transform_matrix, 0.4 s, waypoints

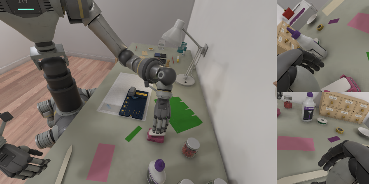R 535 -84 93, -18 38 -91, 91 42 0, 31, tips 13 18 105, 18 61 105, 3 61 105, -11 62 102, -23 63 92. L 598 331 103, 0 0 -100, -77 63 0, 71, tips 13 2 105, 17 -80 105, 3 -81 106, -11 -81 103, -23 -80 90. Camera 836 83 545, -65 41 -64, 49 87 5
right matrix: -0.384 0.906 -0.180 0.535 0.821 0.424 0.383 -0.084 0.424 -0.001 -0.906 0.093; gripper: 0.031; thumb: 0.013 0.018 0.105; index: 0.018 0.061 0.105; middle: 0.003 0.061 0.105; ring: -0.011 0.062 0.102; little: -0.023 0.063 0.092
left matrix: -0.633 -0.774 0.003 0.598 -0.774 0.633 -0.001 0.331 -0.001 -0.003 -1.000 0.103; gripper: 0.071; thumb: 0.013 0.002 0.105; index: 0.017 -0.080 0.105; middle: 0.003 -0.081 0.106; ring: -0.011 -0.081 0.103; little: -0.023 -0.080 0.090

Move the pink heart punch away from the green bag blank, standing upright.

right gripper: 0.038; thumb: 0.013 0.013 0.105; index: 0.018 0.066 0.105; middle: 0.003 0.066 0.105; ring: -0.011 0.067 0.102; little: -0.023 0.068 0.092
left matrix: -0.636 -0.772 0.004 0.601 -0.772 0.636 0.000 0.332 -0.003 -0.003 -1.000 0.091; thumb: 0.013 0.001 0.104; middle: 0.003 -0.082 0.106; little: -0.023 -0.081 0.089
